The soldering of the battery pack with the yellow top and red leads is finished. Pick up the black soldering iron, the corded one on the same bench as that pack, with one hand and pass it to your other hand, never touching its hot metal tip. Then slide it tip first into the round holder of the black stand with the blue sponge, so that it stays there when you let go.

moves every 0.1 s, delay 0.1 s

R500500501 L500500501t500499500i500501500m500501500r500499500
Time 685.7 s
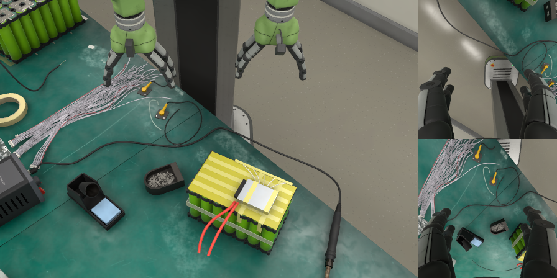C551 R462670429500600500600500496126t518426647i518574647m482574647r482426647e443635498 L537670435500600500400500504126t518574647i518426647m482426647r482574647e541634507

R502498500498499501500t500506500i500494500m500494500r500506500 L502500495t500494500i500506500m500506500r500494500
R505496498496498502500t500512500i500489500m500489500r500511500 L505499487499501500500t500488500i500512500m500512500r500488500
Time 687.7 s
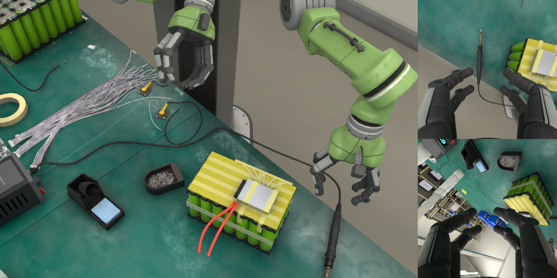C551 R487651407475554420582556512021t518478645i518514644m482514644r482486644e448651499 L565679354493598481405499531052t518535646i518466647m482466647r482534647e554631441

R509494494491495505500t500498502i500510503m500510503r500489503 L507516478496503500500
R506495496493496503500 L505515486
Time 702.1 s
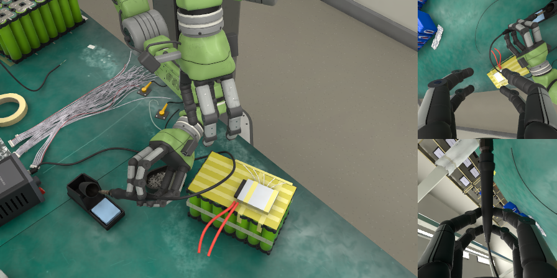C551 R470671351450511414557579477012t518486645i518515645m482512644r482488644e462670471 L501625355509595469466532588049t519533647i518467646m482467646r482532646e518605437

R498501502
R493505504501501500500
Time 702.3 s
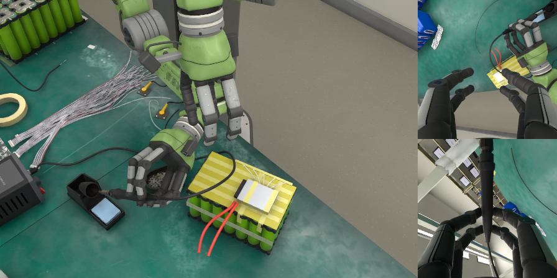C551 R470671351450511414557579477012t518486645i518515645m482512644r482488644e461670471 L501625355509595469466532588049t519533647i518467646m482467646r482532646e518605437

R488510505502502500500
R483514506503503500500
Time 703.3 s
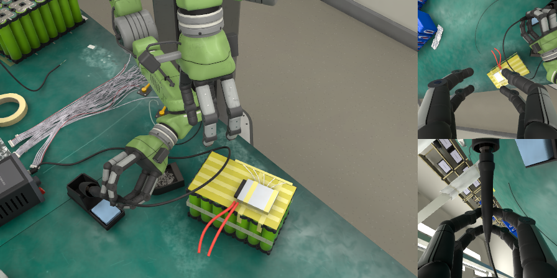C551 R452687360444517419555581479012t518486645i518514645m482512644r482488644e454676480 L501625355509595469466532588049t519533647i518467646m482467646r482532646e518605437

R494505507
R496502505
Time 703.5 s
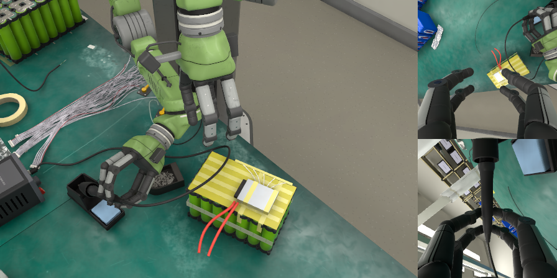C551 R451689361444517419555581479012t518486645i518514645m482512644r482488644e453677482 L501625355509595469466532588049t519533647i518467646m482467646r482532646e518605437

R498501503
hold
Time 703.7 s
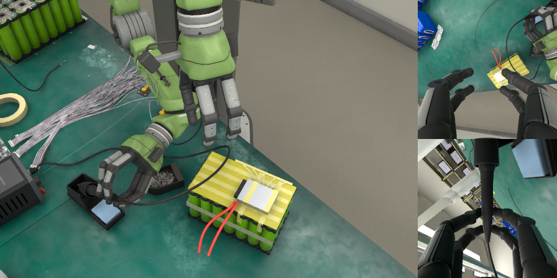C551 R450689361444517419555581479012t518486645i518515645m482512644r482488644e452677482 L501625355509595469466532588049t519533647i518467646m482467646r482532646e518605437

hold
Rt500511495i500482492m500485493r500514494
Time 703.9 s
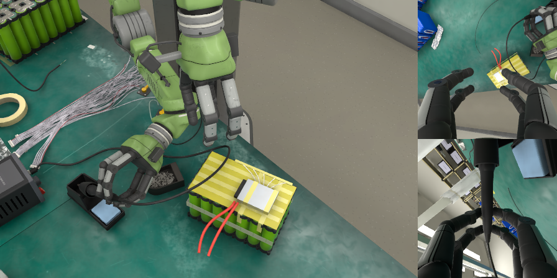C551 R450689361444517419555581479012t518486645i518514645m482512644r482488644e452677482 L501625355509595469466532588049t519533647i518467646m482467646r482532646e518605437

Rt500501500i500499500m500499500r500501500
Rt500499500i500501500m500501500r500499500
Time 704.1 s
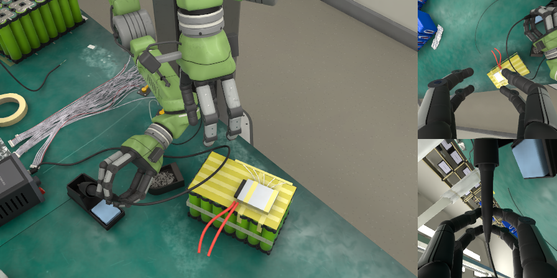C551 R450689361444517419555581479014t518485645i518515645m482513645r482487644e452677482 L501625355509595469466532588049t519533647i518467646m482467646r482532646e518605437

Rt500499500i500501500m500501500r500499500
Rt500498499i500501499m500501499r500499499
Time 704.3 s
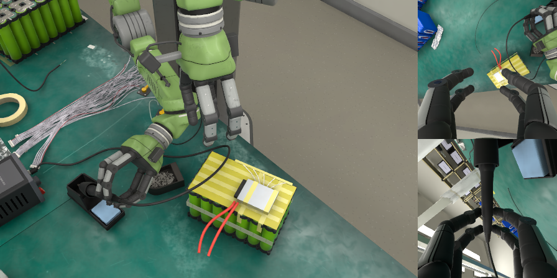C551 R450689361444517419555581479017t518484645i518517646m482514645r482486645e452677482 L501625355509595469466532588049t519533647i518467646m482467646r482532646e518605437

R499500501t500498500i500502500m500502500r500498500
Rt500493501i500506501m500508501r500493501
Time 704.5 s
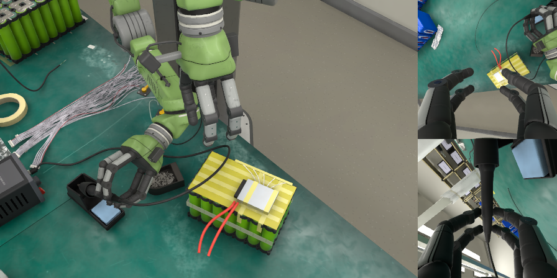C551 R450689361444517419555581479019t518483645i518518645m482515645r482485644e452677482 L501625355509595469466532588049t519533647i518467646m482467646r482532646e518605437

Ri500506501m500510501r500491502
Rt500495501i500505501m500507501
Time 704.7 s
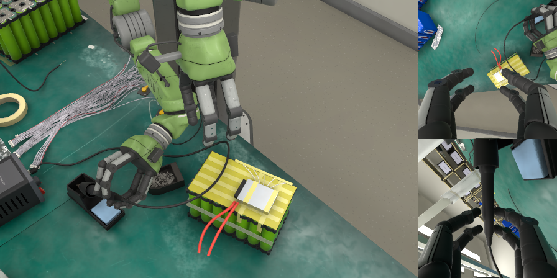C551 R450689361444517419555581479027t518478646i518521646m482521645r482480645e452677482 L501625355509595469466532588049t519533647i518467646m482467646r482532646e518605437

Rm500504501r500496501
R503498504t500494501i500506501m500506501r500494501
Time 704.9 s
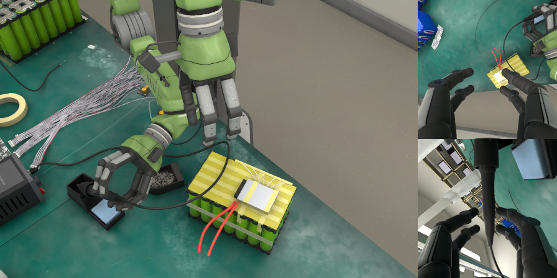C551 R450689361444517419555581479031t518477646i518523646m482524646r482476646e452677482 L501625355509595469466532588049t519533647i518467646m482467646r482532646e518605437

R507497510t500493500i500507500m500507500r500493500
R511492517t500494500m500506500r500494500
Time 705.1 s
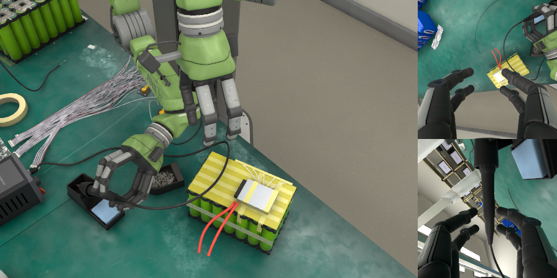C551 R451689363444518419555581479039t518472647i518527647m482527646r482473647e452677483 L501625355509595469466532588049t519533647i518467646m482467646r482532646e518605437

R514486523m500503500
R514481523
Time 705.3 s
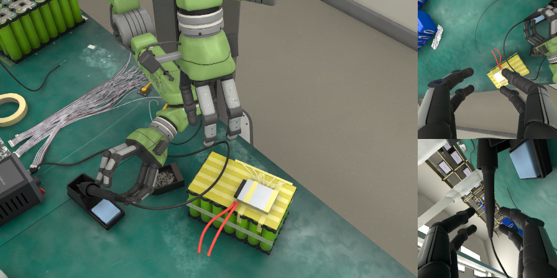C551 R454686368444517419555581479044t518470646i518530646m482530646r482470646e452677486 L501625355509595469466532588049t519533647i518467646m482467646r482532646e518605437

R510478517
R506479510
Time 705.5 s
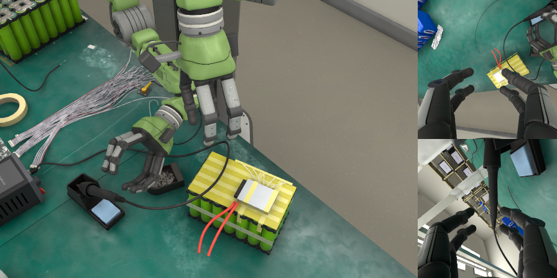C551 R457682372444518419555581479045t518470646i518530646m482530646r482470646e452676488 L501625355509595469466532588049t519533647i518467646m482467646r482532646e518605437

R503483505
R501489502
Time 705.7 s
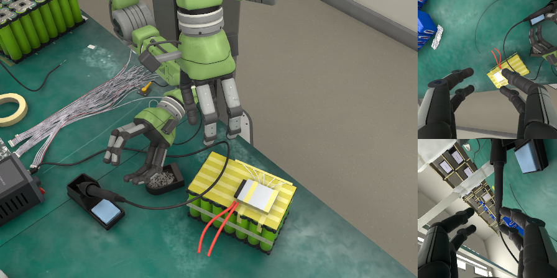C551 R458678373444518419555581479045t518470646i518530646m482530646r482470646e452676488 L501625355509595469466532588049t519533647i518467646m482467646r482532646e518605437

hold
R500498501
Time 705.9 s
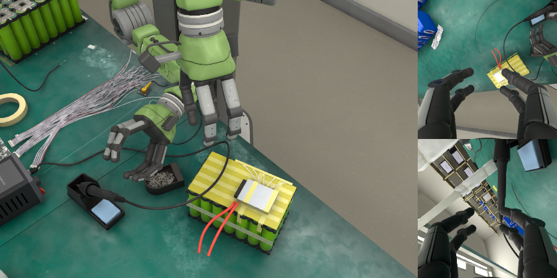C551 R458677373444518419555581479045t518470646i518530646m482530646r482470646e452676488 L501625355509595469466532588049t519533647i518467646m482467646r482532646e518605437

hold
hold
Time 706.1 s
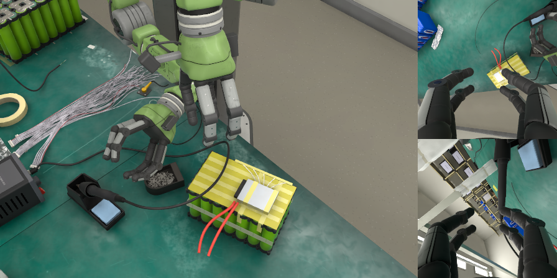C551 R458677373444517419555581479045t518470646i518530646m482530646r482470646e452676488 L501625355509595469466532588049t519533647i518467646m482467646r482532646e518605437

hold
hold
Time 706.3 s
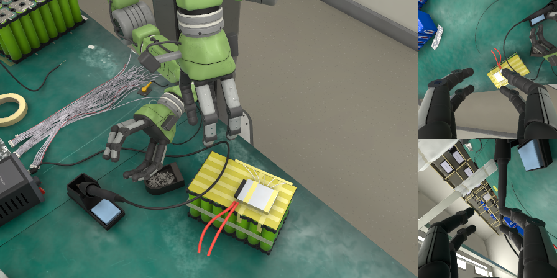C551 R458677373444517419555581479045t518470646i518530646m482530646r482470646e452676488 L501625355509595469466532588049t519533647i518467646m482467646r482532646e518605437

hold
hold
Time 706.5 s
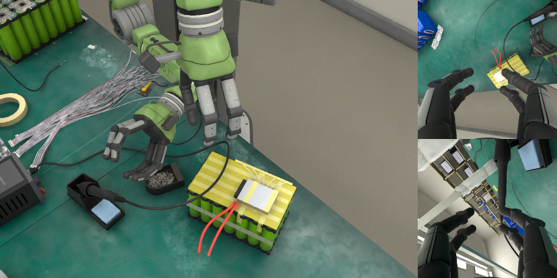C551 R458677373444517419555581479045t518470646i518530646m482530646r482470646e452676488 L501625355509595469466532588049t519533647i518467646m482467646r482532646e518605437

hold
hold
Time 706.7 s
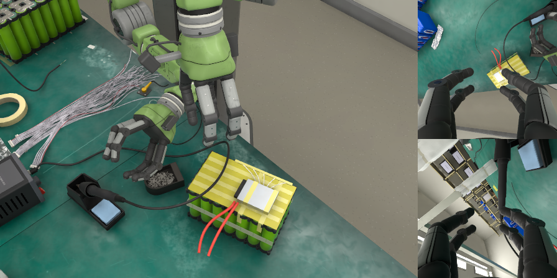C551 R458677373444517419555581479045t518470646i518530646m482530646r482470646e452676488 L501625355509595469466532588049t519533647i518467646m482467646r482532646e518605437

hold
hold
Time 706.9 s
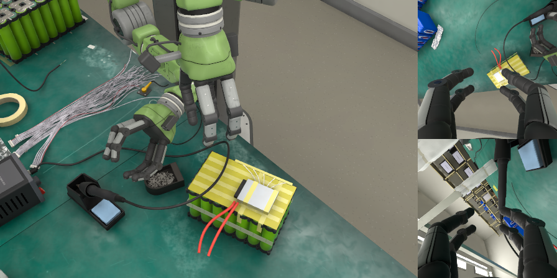C551 R458677373444517419555581479045t518470646i518530646m482530646r482470646e452676488 L501625355509595469466532588049t519533647i518467646m482467646r482532646e518605437

hold
hold
